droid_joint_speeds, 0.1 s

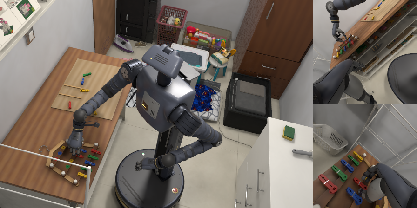R joints 6 31 -18 113 41 -70 -14, 464 -179 67, 1 0 -100, 75 66 1, 25, tips 15 26 125, 22 67 125, 4 67 124, -11 50 116, -21 39 60. L joints -45 10 -2 140 35 -71 -55, 199 138 35, 0 0 -100, -50 86 0, 96, tips 15 12 123, 21 -106 124, 4 -106 125, -13 -107 122, -28 -104 102. Torso joints 732. Base. Camera 870 747 1622, -49 -46 -74, -77 63 11

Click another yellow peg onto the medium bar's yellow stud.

[-0.25, 0.60, 0.26, 0.01, 1.31, -0.04, -1.49, 0.76, 0.000, 0.000, 0.000, 0.000, 0.000, 0.000, 0.000, 0.000, 0.000, 0.000, 0.000, 0.000, 0.000, 0.000, 0.000, 0.00, 0.01, 0.02, 0.00, 0.03, 0.00, 0.00, 0.00, 0.000, 0.000, 0.000, 0.000, 0.000, 0.000, 0.000, 0.000, 0.000, 0.000, 0.000, 0.000, 0.000, 0.000, 0.000, -0.002, 0.000, 0.000, 0.00]
